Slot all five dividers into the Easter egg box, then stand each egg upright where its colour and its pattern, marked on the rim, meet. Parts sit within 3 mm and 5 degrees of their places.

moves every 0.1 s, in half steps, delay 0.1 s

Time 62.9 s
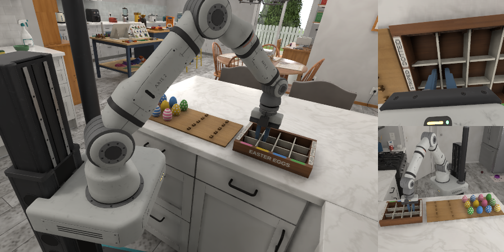C529 R580617434500600500584500446019e510505398

R495432504
R486426512500504500531
R464442532500510500500
R440466556500518500500
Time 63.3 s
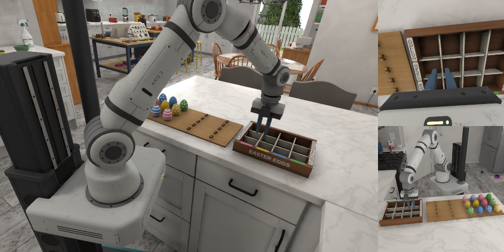C529 R578603436500600500583500445020e504500397

R421488571498522501500
R415496576500524500500
R413500577500524500500
R413500577501526502500
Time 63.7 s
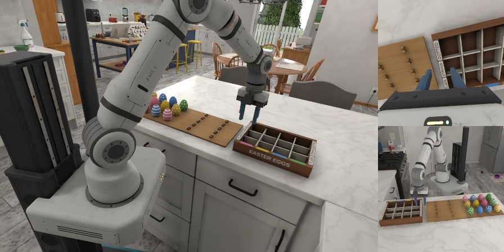C529 R562601450501600500574499432050e495497402

R415500579501526502500
R415498579501524502500
R415498579500524500500
R412500579500524500500
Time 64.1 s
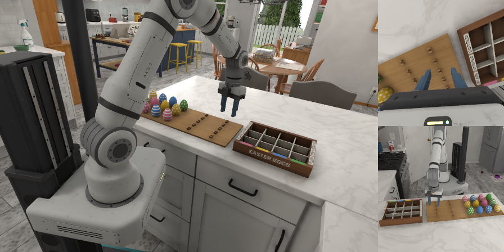C529 R544600466500600500561500420050e487496408

R412500579501526502500
R413498577501526502500
R415498579501524502500
R415500579500524500500
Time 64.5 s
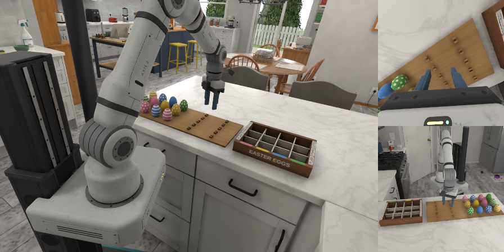C529 R526600482500600500545500411050e481497415

R415500579500524500500
R418500576501524502500
R427500566503522500500
R440500553501518502500
